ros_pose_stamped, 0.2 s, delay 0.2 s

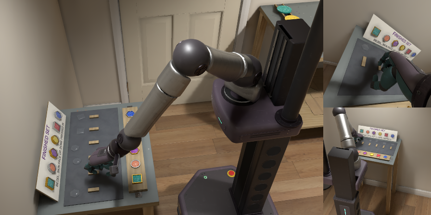R 600 142 880, 0 0 -100, 95 -32 0, 20, tips 17 23 107, 17 71 108, 7 43 74, -10 40 66, -21 39 59. Base. Camera 486 878 1917, -10 -71 -70, -99 15 -1
pose: {position: {x: 0.6001, y: 0.1424, z: 0.8796}, orientation: {x: 0.812, y: 0.584, z: 0.002, w: 0.001}}
gripper: {position: 0.0196}
thumb: {thumb_x: 0.0170, thumb_y: 0.0227, thumb_z: 0.1065}
index: {index_x: 0.0166, index_y: 0.0714, index_z: 0.1079}
middle: {middle_x: 0.0065, middle_y: 0.0431, middle_z: 0.0744}
ring: {ring_x: -0.0097, ring_y: 0.0402, ring_z: 0.0661}
little: {little_x: -0.0212, little_y: 0.0394, little_z: 0.0591}
base: {forward: 0.0000, left: 0.0000, turn_left: 0.000}

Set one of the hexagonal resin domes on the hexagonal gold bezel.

pose: {position: {x: 0.6481, y: 0.1621, z: 0.8808}, orientation: {x: 0.888, y: 0.461, z: 0.000, w: 0.000}}
gripper: {position: 0.0195}
thumb: {thumb_x: 0.0170, thumb_y: 0.0228, thumb_z: 0.1065}
index: {index_x: 0.0164, index_y: 0.0714, index_z: 0.1079}
middle: {middle_x: 0.0066, middle_y: 0.0431, middle_z: 0.0745}
ring: {ring_x: -0.0098, ring_y: 0.0402, ring_z: 0.0653}
little: {little_x: -0.0210, little_y: 0.0393, little_z: 0.0592}
base: {forward: -0.0001, left: 0.0001, turn_left: 0.000}
